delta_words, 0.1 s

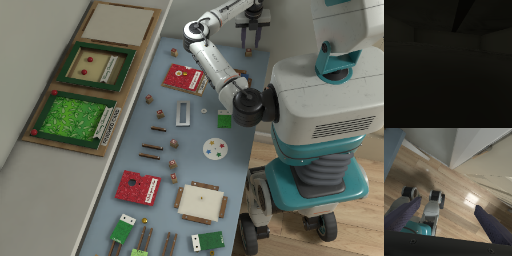R 532 1043 967, 0 100 0, 99 0 16, 128. L 166 1241 1138, 0 100 0, 100 0 1, 42. Base. Camera 1313, -5 86 51, 100 6 0

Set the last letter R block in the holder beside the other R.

R right 0 L down 6 cw 1 B500500500
